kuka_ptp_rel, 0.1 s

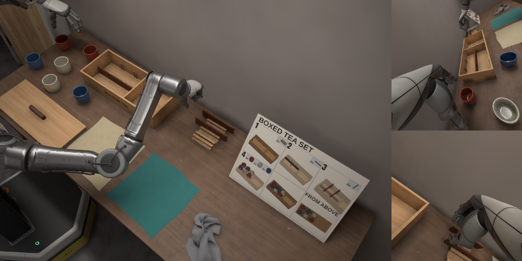R joints 61 61 -27 78 68 -81 9, 767 -454 140, -1 0 -100, 98 20 -1, 30, tips 15 27 134, 26 74 136, 7 74 135, -11 43 71. L joints 72 74 -42 118 98 -72 13, 599 220 204, 0 0 -100, -64 77 0, 104, tips 9 10 133, 25 -112 135, 6 -113 135, -11 -113 131. Torso joints 535. Base. Camera 181 -1182 1300, 36 43 -83, 75 -66 -2

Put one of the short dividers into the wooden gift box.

R: PTP_REL {A1 0.12, A2 -0.19, A3 -0.02, A4 -2.67, A5 0.28, A6 0.89, A7 -2.39}
R: GRIP(30.2)
